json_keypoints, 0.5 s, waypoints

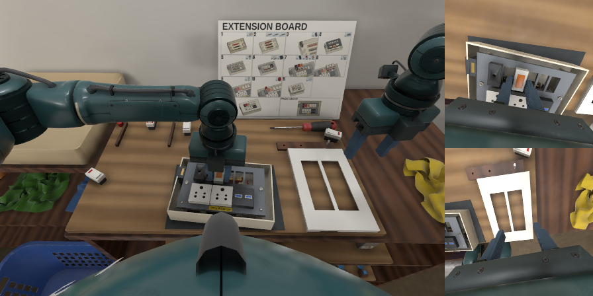R 399 -300 162, 0 -1 -100, 9 -100 1, 60. L 396 6 78, 0 0 -100, -11 -99 0, 27. Base. Head 0 49. Camera 108 0 506, 66 0 -75, 0 -100 0
{"right": {"points": [399.4, -299.5, 282.3, 395.6, -260.6, 162.0, 402.5, -340.2, 162.5]}, "left": {"points": [396.0, 6.9, 197.5, 393.7, -16.9, 77.6, 399.0, 29.7, 77.4]}, "base": [0.0, 0.0, 0.000], "head": [-0.004, 0.851]}

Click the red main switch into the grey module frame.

{"right": {"points": [399.3, -299.4, 282.1, 395.5, -260.5, 161.8, 402.3, -340.2, 162.4]}, "left": {"points": [395.9, 6.8, 216.3, 393.5, -17.8, 96.4, 399.1, 30.6, 96.3]}, "base": [0.0, -0.1, 0.000], "head": [-0.005, 0.851]}
